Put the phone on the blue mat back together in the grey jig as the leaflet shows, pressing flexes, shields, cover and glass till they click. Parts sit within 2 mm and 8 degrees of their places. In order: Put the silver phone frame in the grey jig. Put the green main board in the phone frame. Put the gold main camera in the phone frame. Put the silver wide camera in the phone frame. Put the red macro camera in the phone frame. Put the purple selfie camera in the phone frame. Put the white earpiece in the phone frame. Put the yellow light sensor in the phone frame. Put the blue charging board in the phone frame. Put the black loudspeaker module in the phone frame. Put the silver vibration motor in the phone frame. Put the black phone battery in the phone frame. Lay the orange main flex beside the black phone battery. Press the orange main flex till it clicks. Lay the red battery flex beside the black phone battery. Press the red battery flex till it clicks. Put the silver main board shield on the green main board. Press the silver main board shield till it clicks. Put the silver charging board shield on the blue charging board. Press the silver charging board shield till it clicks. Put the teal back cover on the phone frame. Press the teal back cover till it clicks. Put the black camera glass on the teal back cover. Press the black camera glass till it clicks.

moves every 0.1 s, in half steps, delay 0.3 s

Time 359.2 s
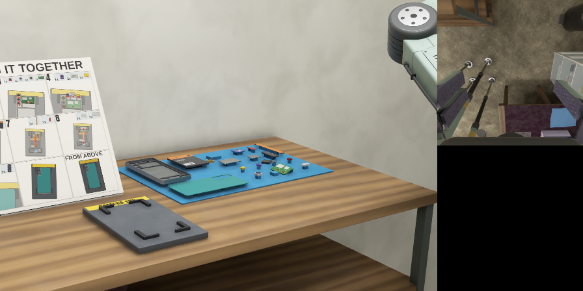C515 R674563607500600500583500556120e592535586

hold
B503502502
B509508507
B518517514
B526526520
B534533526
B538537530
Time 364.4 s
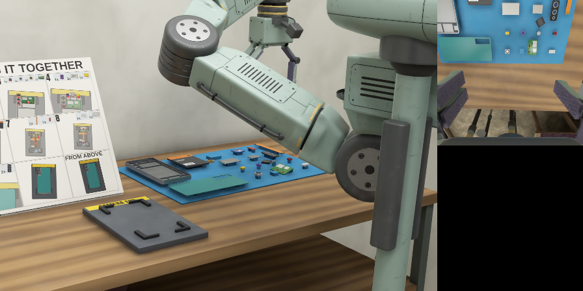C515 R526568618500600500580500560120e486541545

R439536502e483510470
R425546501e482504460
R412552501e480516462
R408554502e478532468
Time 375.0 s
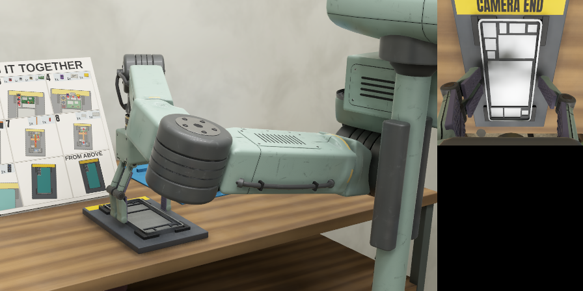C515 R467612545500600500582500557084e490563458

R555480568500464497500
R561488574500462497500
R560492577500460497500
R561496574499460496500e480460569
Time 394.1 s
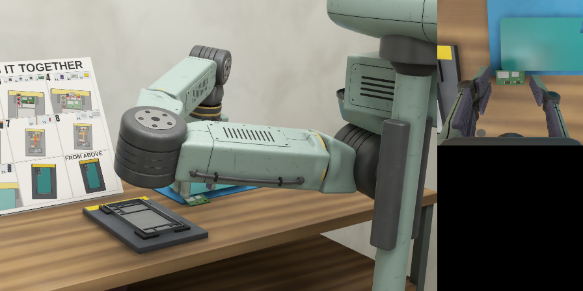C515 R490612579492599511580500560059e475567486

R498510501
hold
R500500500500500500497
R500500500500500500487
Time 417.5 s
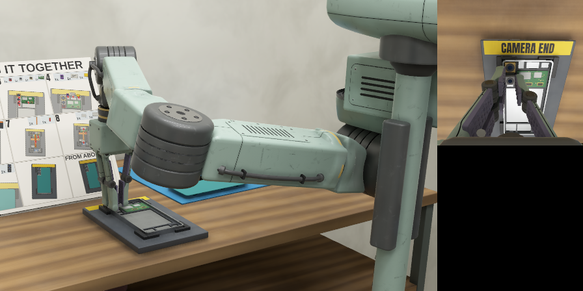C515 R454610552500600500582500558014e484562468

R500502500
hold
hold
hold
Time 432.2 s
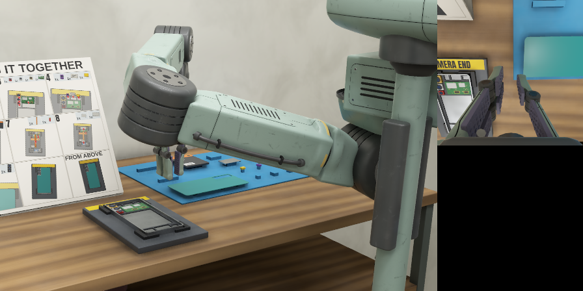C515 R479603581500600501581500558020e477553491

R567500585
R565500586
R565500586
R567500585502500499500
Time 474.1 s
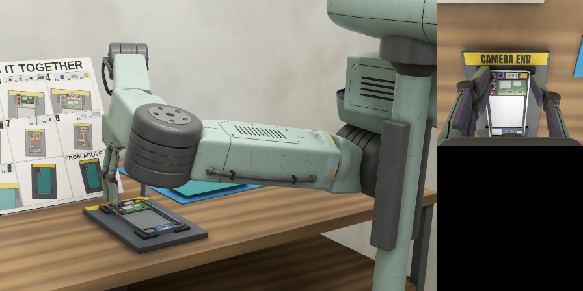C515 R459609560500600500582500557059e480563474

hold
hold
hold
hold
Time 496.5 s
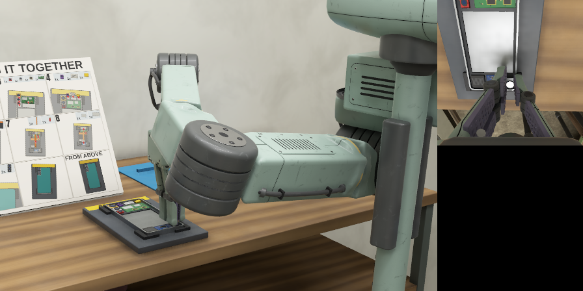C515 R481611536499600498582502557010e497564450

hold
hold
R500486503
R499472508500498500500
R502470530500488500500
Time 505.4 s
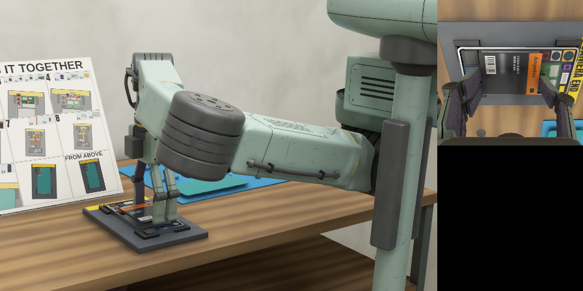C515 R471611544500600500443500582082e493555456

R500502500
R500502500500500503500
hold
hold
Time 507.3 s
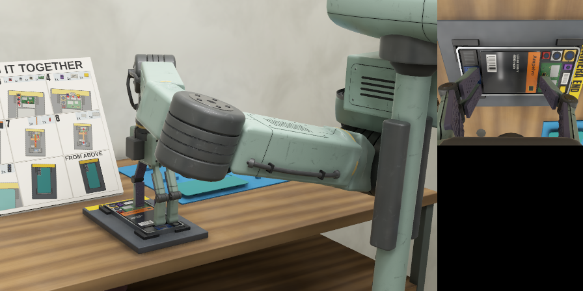C515 R471612544499600500443499582087e493555456

hold
hold
hold
R500500500500500500463
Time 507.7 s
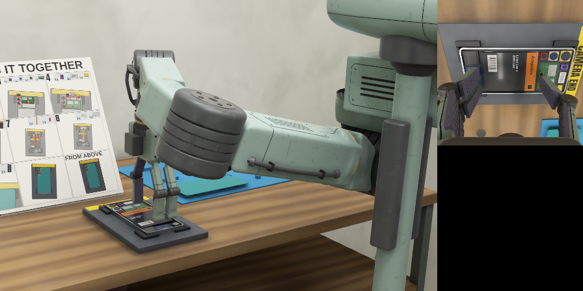C515 R470610544499600500443499582087e494555456

hold
hold
hold
hold
hold
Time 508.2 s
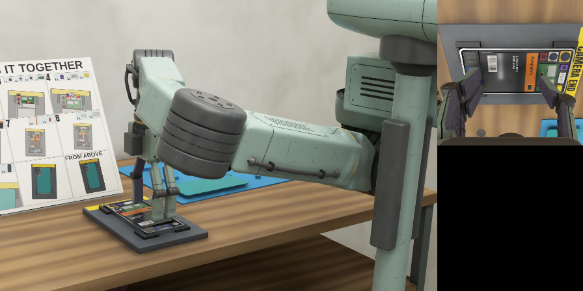C515 R470610544499600500443499582080e494555456

hold
hold
R500502500
R500506500
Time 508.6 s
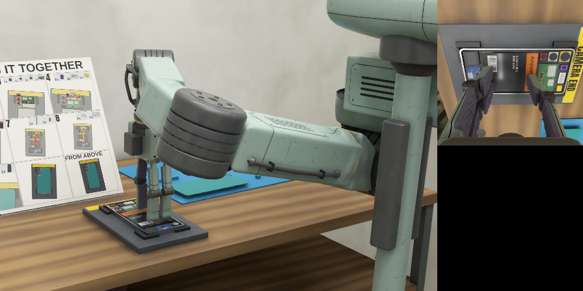C515 R470610544499600500443499582050e494555456

R500508500
R500506500
R500504500
hold
R499502498
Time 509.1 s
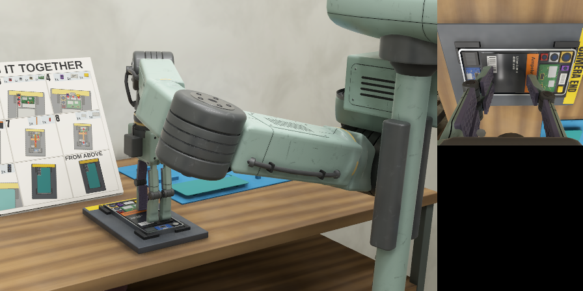C515 R470611544499600500443499582050e494555456

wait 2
R499502498
hold
R499504498
R499506498
R499508498
hold
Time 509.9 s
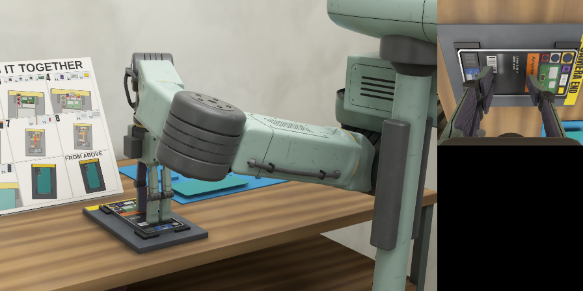C515 R470611544499600500443499582050e493555456

hold
R497504500
R497496500
R499488498
R500484500
R500486500
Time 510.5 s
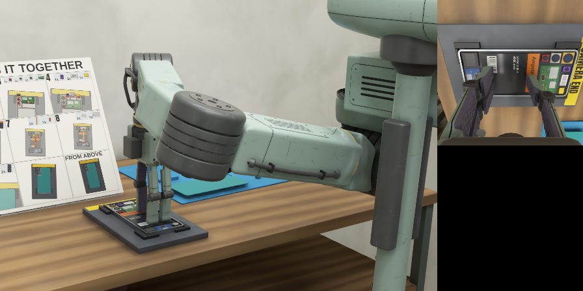C515 R470612544500600500443500582050e493555456

hold
hold
hold
hold
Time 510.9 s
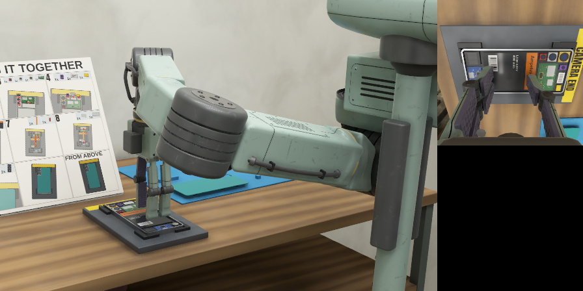C515 R470609543499600500443499582050e494554456

hold
R503488503
R505476509500502500500
R514474532500508500500
R528480558500518500473
R539488580500526500500
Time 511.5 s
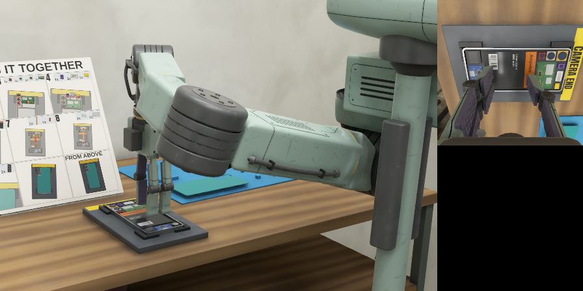C515 R470607544499600500443499582050e494554456

R544492592500530500500
R546496595500532500500
R549498598500532500500
R547500599502532499500
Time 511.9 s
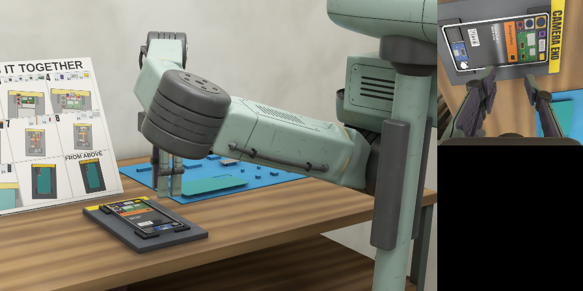C515 R476603557499600500455499590039e488551465

R546500597502532499500
R546500597500532500500
R546500597500532500500
R549500600502534499500
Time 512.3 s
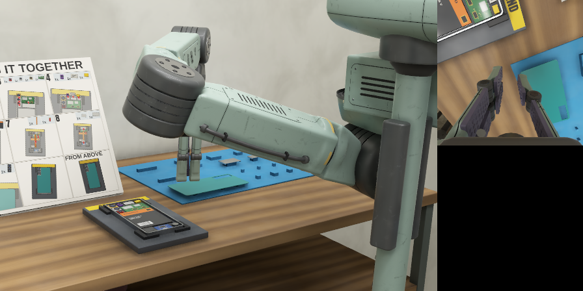C515 R486603578499600500478500597023e480549485

R547500599502532499500e497496605
R547500596503532500500
R547500596501532502500
R546500597500532500500
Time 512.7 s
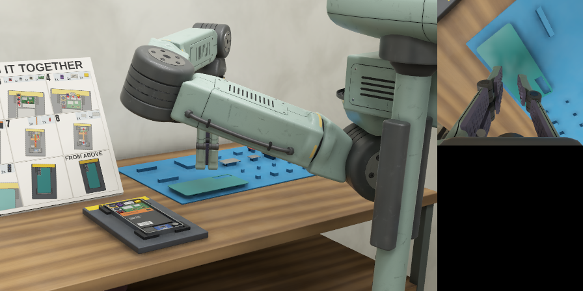C515 R496603598500600500501500600023e476549508

R545500596502532499500
R546500595503532500500
R547500596503532500500
R546500597500532500500
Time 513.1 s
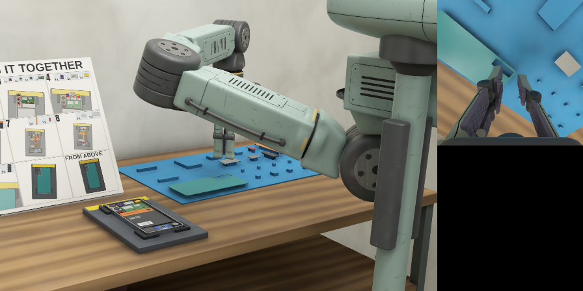C515 R506603619500600499525501597023e478548531

R543500597500532500500
R546500597503532500500
R546502597503532500500
R546504597501532502500
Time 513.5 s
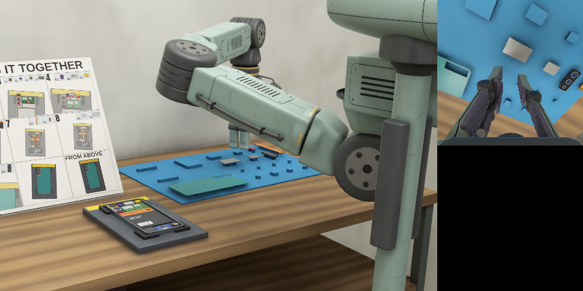C515 R515603639500600499547501588023e485551552

R542506593501530502500
R539508583503528500500
R532512572503524500500
R525518560503520500500
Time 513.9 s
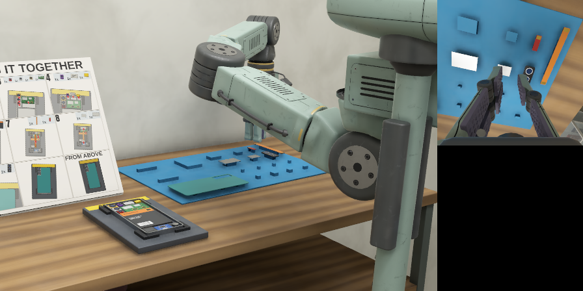C515 R525603660500600499566501575023e498554572

R518522545501516502500
R509524526501510502500
R503522513
R498514504
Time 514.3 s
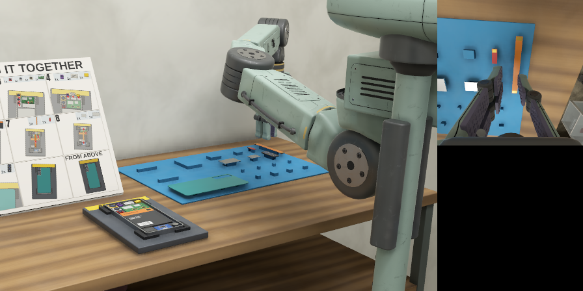C515 R532606674500600500578500563023e513557586

R500504500502500499500
hold
hold
hold
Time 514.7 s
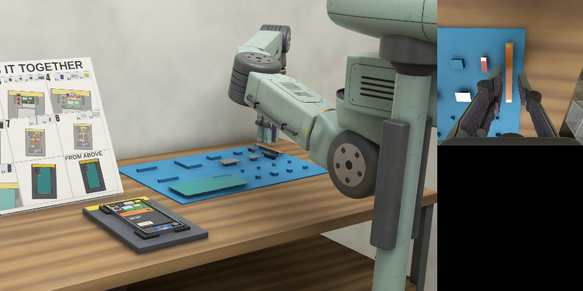C515 R533610677500600500580500560023e517560589

R499510498
R499520496
R499524496
R500520497
R500512500
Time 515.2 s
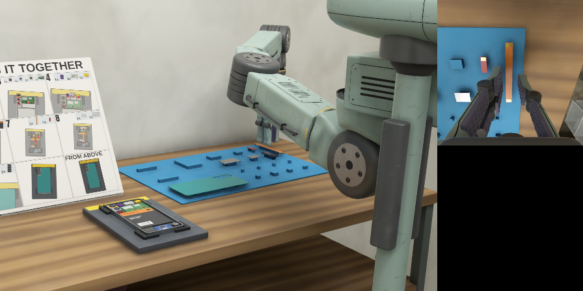C515 R533610677500600500580500560023e516560588

R500504500500502500500
hold
hold
R500500500500500500486
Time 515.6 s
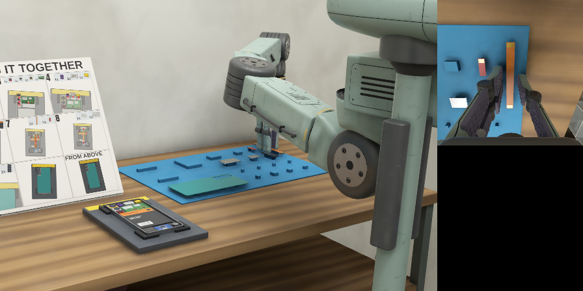C515 R533615676500600500580500561023e515562588

hold
hold
hold
hold
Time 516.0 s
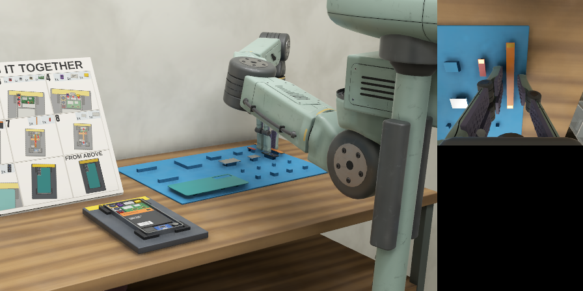C515 R533615676500600500580500560020e515562588

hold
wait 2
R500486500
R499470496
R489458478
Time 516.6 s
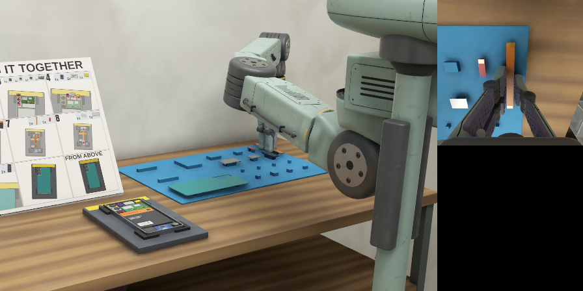C515 R533615676500600500580500560010e515562588

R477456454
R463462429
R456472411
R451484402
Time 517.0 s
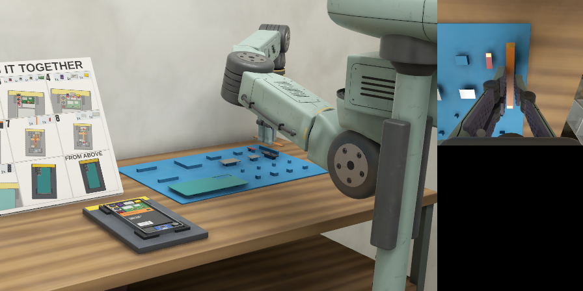C515 R532608673500600500580500560010e513559586

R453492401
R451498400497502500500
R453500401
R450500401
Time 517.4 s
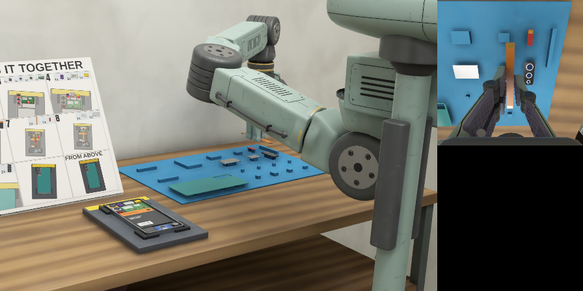C515 R523603655500600501580500560011e497554571

R451500402
R451500400
R453500401499502498500
R451502400
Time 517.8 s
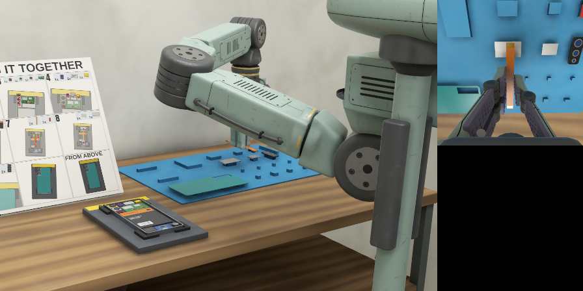C515 R513603634499600501581500559010e484553552

R450502401
R451500402
R450500401
R451500400
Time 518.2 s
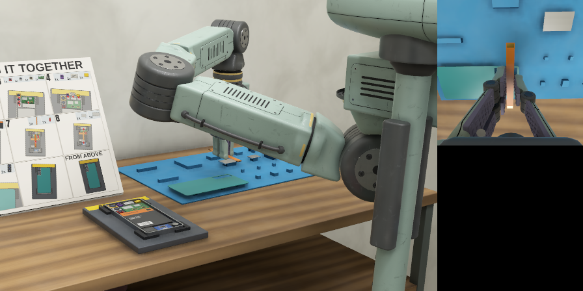C515 R503603613500600501581500558010e476554530

R453500401497502500500e504508394
R451500400e512508393
R451500400
R450502401e529498394
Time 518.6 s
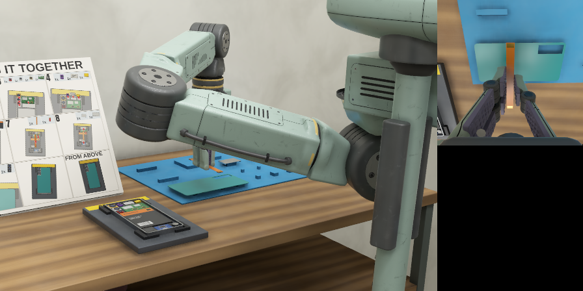C515 R493603592500600501581500558010e473556507

R450502401e540484395
R453504404e541496403
R455506404500502500500e540514411
R459510414
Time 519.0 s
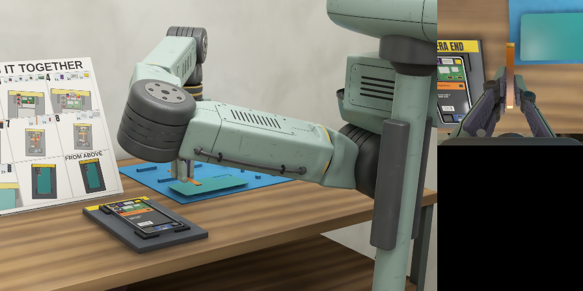C515 R482603571500600500582500558010e477557484

R462514425
R469520439
R478522456497500500500
R486524475
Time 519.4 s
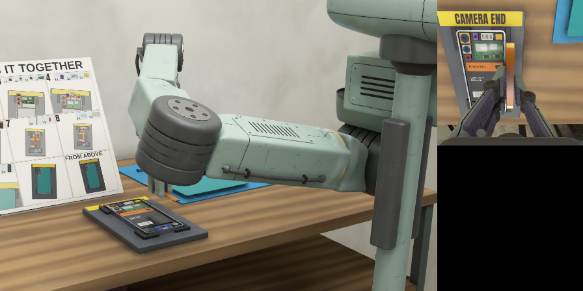C515 R473604551500600501582499557010e486559465

R495522488
R500514497
R500504500
hold
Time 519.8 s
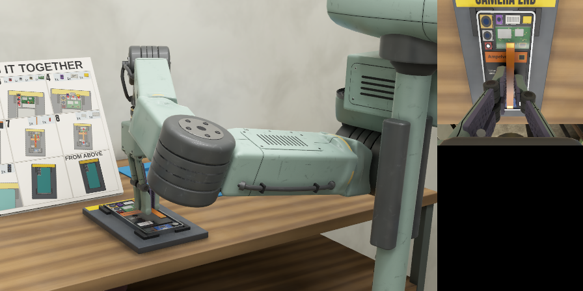C515 R469609543500600500582500557010e491564457

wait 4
R500502500
R502502499
R502502499
R500502500
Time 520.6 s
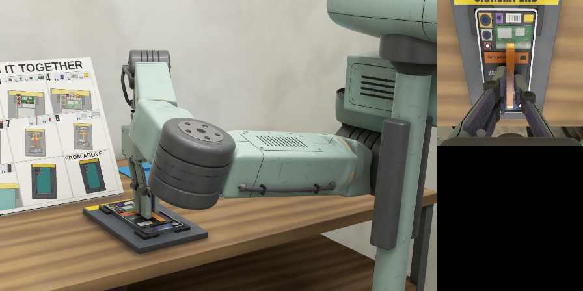C515 R469610543500600500582500557010e491564457

hold
R500502500
R500502500
R500502500
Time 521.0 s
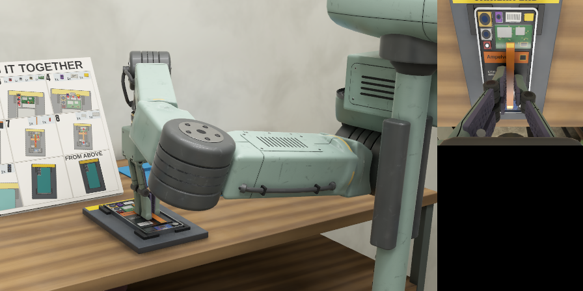C515 R469611543500600500582500557010e491565457

R500502500
hold
hold
hold
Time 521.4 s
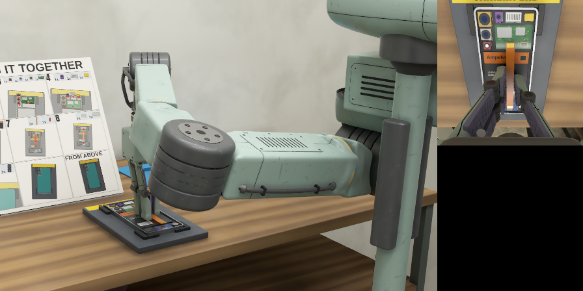C515 R469611543500600500582500557010e491565457

hold
R500500500500500500505
hold
hold
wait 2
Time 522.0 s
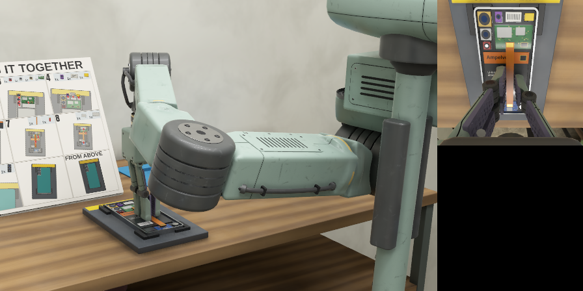C515 R469611543500600500582500557015e491565457

hold
R500498500
R500496500
R500496500
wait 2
R498498501500500500485
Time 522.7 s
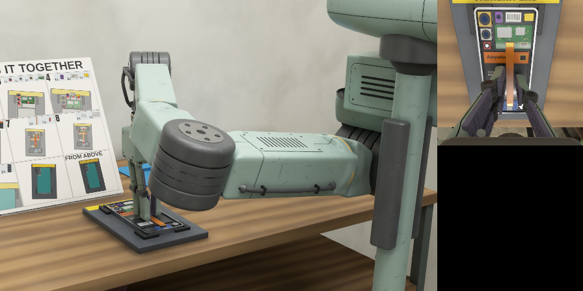C515 R469611543500600500582500557016e491565457

hold
R500500500
hold
hold
hold
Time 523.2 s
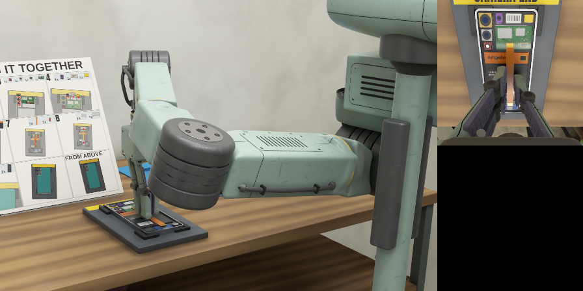C515 R469610543500600500582500557006e491565457

hold
R500506500
R500512500
R500514500
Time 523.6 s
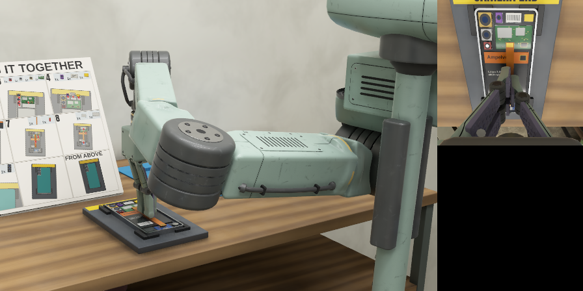C515 R469611543500600500582500557000e491565457

R500514500
R500516500
R500522500
R500524500
